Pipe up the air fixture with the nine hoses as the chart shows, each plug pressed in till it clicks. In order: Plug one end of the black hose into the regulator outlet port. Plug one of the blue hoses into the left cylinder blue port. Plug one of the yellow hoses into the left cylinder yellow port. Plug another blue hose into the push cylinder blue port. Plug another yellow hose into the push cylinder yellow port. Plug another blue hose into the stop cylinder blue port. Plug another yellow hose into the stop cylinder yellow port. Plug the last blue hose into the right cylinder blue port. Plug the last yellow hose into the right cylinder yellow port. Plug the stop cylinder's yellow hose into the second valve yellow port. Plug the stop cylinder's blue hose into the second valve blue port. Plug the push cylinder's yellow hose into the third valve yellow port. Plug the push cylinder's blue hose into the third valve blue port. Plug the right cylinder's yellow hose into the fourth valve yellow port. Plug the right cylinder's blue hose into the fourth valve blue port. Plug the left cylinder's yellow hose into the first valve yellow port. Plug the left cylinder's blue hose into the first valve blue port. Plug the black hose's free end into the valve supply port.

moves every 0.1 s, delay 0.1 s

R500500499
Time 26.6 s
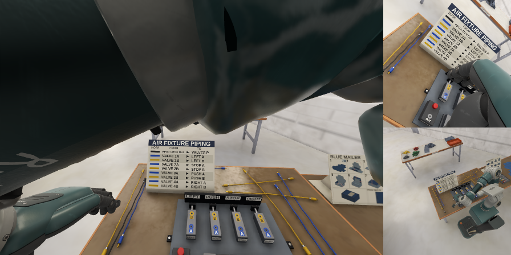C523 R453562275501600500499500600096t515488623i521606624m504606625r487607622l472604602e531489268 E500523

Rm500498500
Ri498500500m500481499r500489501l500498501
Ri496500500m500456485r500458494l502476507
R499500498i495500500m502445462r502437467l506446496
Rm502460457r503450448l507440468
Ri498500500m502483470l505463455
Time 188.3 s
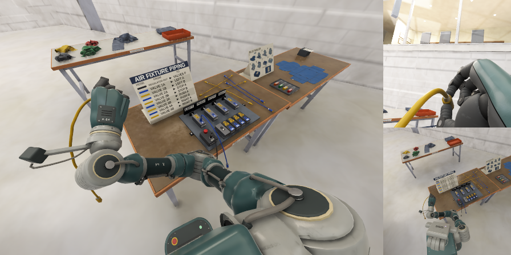C551 R438555325460534585527416547002t517535606i519560608m506544567r491540560l481536557e508615298 E477550

B493444532
B493442533
B492441534
B492440534
B492439535
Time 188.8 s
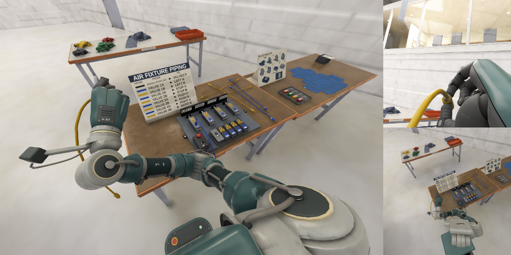C551 R438555325460534585527416547002t517535606i519560608m506544567r491540560l481536557e508615298 E477550

B493439535
B493438536
B492437536
B492436537
B492437537
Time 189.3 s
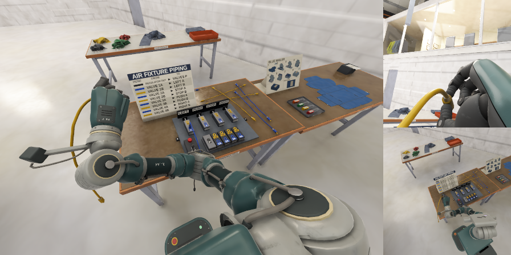C551 R438555325460534585527416547002t517535606i519560608m506544567r491540560l481536557e508615298 E477550

B492437536
B492437536
B492437536
B492438536
B492439535
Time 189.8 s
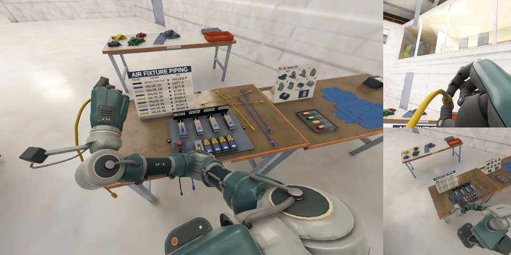C551 R438555325460534585527416547002t517535606i519560608m506544567r491540560l481536557e508615298 E477550

B493440535
B493441534
B493443533
B493444532
B493446531
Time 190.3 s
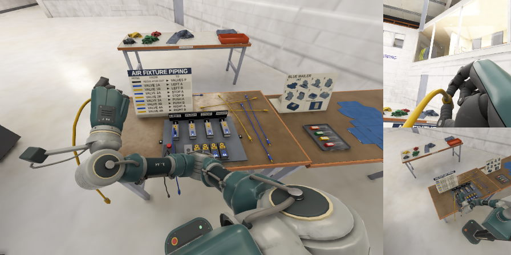C551 R438555325460534585528416547002t517535606i519560608m506544567r491540560l481536557e508615298 E477550

B493448530
B493450529
B493452528
B494454526
B494457525
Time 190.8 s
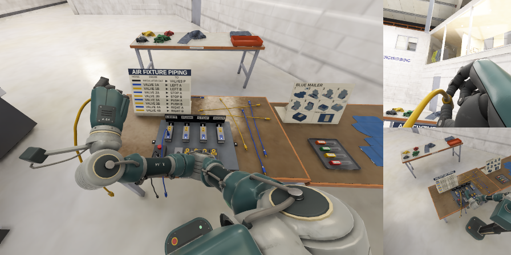C551 R438555325460534585527416547002t517535606i519560608m506544567r491540560l481536557e508615298 E477550

B495459524
B495462522
B495465520
B495468518
B496471517
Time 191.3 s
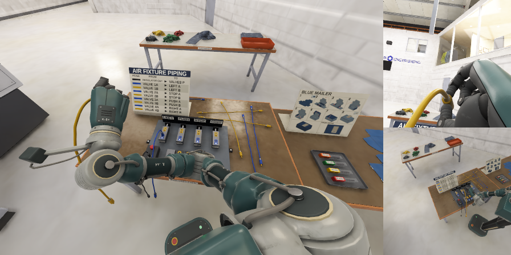C551 R438555325459534585528416547002t517535606i519560608m506544567r491540560l481536557e508615298 E477550

B496474515
B496477513
B497480511
B498483510
B498487508
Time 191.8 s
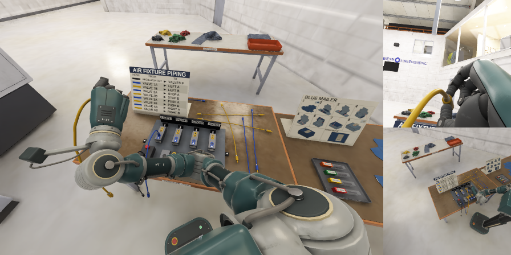C551 R438555324459534585528416547002t517535606i519560608m506544567r491540560l481536557e508615298 E477550

B499491506
B499494503
hold
hold
hold
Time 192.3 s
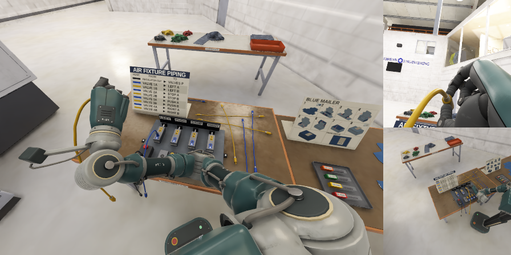C551 R438555324459534585527416547002t517535606i519560608m506544567r491540560l481536557e508615298 E477550

hold
hold
hold
hold
hold
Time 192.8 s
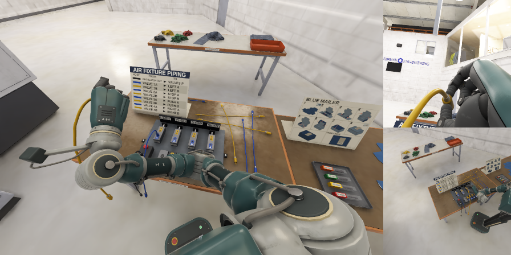C551 R438555325460534585527416547002t517535606i519560608m506544567r491540560l481536557e508615298 E477550

hold
hold
hold
hold
hold
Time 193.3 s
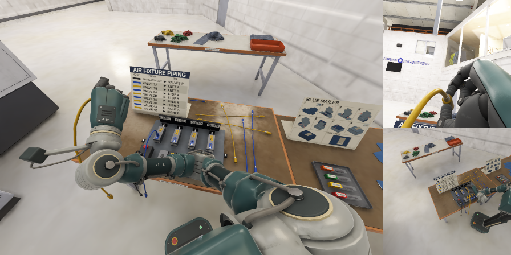C551 R438555325460534585527416547002t517535606i519560608m506544567r491540560l481536557e508615298 E477550

hold
R497505504500499500500
R494512512499497500500
R491518519498495501500
R490522523498494501500
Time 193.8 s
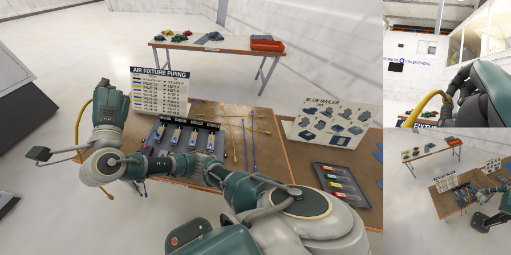C551 R437557327458535584526416548002t517535606i519560608m506544567r491540560l481536557e510616298 E477550

R488527527498494501500e522503506
R486529529498493501500e522501507
R486532528497493501500e519502504
R488537523495494502500e517504499
R492541514494496502500e514507494
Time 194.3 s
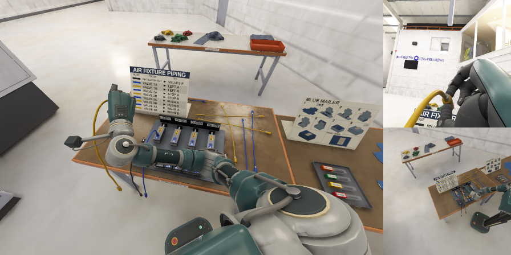C551 R429572342448537577522419554002t517535606i519560608m506544567r491540560l481536557e521618300 E477550

R495543506493497502500e511510490
R497545500492498502500e509512487
R498546497492500502500e508511486
R499546496491500501500
R501545498490500501500
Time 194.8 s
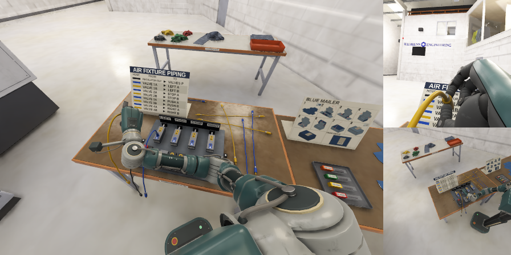C551 R426596346443544569523427565002t517535606i519560608m506544567r491540560l481536557e527623295 E477550

R506542504488500502500
R511539509486499503500e515505495
R517532515485499503500e519501502
R520525519484499502500e520498505
R521520521484499502500
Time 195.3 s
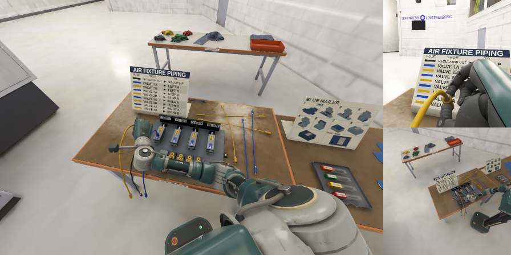C551 R431618349440557557524445580002t517535606i519560608m506544567r491540560l481536557e534626290 E477550

R521519521484498503500
R522520522484498503500
R523522523484498503500
R526525522485499502500e523490511
R528527521486499502500
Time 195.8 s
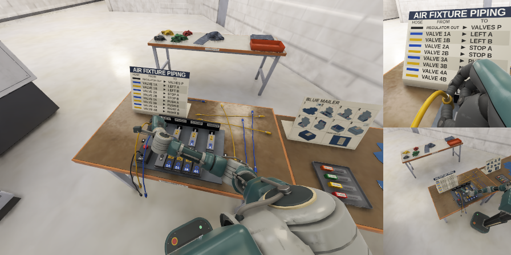C551 R442631361436568535523473593002t516535606i519560608m506544567r491540560l481536557e544624293 E477550

R527526518488498502500
R524524515490498502500
R520521512493499501500
R517518510494500501500
R513514507495499501500
